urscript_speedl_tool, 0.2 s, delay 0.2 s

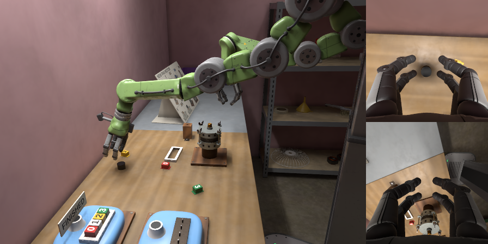R 196 387 1209, 0 100 -1, 88 -1 -47, 23, tips 18 -19 147, 18 20 147, -18 19 147, -18 -20 146. L -283 490 945, -34 94 5, 14 0 99, 46, tips 19 31 147, 18 -31 147, -18 -31 147, -18 31 147. Base. Camera 563, -1 37 93, 100 4 0

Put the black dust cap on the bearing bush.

speedl(in_tool([0.000, 0.000, 0.000, 0.00, 0.00, 0.00]), a=5) # right
rq_move(209) # right
set_thumb([0.000, 0.000, 0.000]) # right
set_index([0.000, 0.000, 0.000]) # right
set_middle([0.000, 0.000, 0.000]) # right
set_ring([0.000, 0.000, 0.000]) # right
speedl(in_tool([-0.011, 0.000, 0.013, 0.00, 0.00, 0.00]), a=5) # left
rq_move(163) # left
set_thumb([0.000, 0.000, 0.000]) # left
set_index([0.000, 0.000, 0.000]) # left
set_middle([0.000, 0.000, 0.000]) # left
set_ring([0.000, 0.000, 0.000]) # left
set_base([0.000, 0.000, 0.00])
